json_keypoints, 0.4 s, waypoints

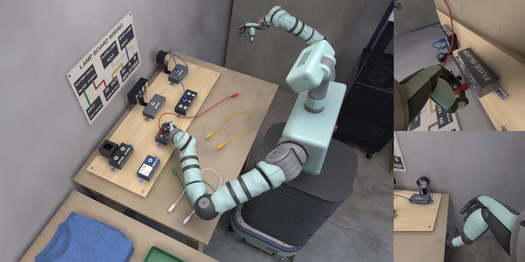R 469 -401 1082, 23 52 -82, 91 -41 0, 24, tips 13 14 90, 13 65 92, 5 36 62. L 616 193 951, 85 20 -48, -24 97 -2, 2, tips 15 -27 90, 16 -46 92, 5 -38 52. Base. Camera 93 855 2120, 26 -51 -82, -89 -45 0
{"right": {"points": [441.9, -463.4, 1181.1, 449.4, -392.3, 1082.2, 489.4, -410.1, 1082.2], "thumb": [13.1, 14.1, 90.5], "index": [13.3, 64.7, 91.6], "middle": [4.8, 36.3, 62.1]}, "left": {"points": [513.7, 169.0, 1009.4, 613.3, 203.9, 951.1, 618.5, 182.6, 951.4], "thumb": [14.6, -27.4, 89.9], "index": [15.6, -45.8, 91.5], "middle": [5.4, -38.0, 51.8]}, "base": [0.0, 0.0, 0.000]}

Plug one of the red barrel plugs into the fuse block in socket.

{"right": {"points": [442.6, -462.9, 1181.1, 450.1, -391.9, 1082.2, 490.2, -409.8, 1082.1], "thumb": [12.7, 14.0, 90.9], "index": [12.9, 64.9, 91.5], "middle": [4.8, 36.9, 61.4]}, "left": {"points": [511.8, 168.6, 1013.8, 611.5, 202.6, 955.5, 616.3, 183.2, 955.8], "thumb": [19.6, -56.3, 67.9], "index": [22.6, -20.8, 65.5], "middle": [5.4, -37.9, 52.6]}, "base": [0.0, 0.1, 0.000]}
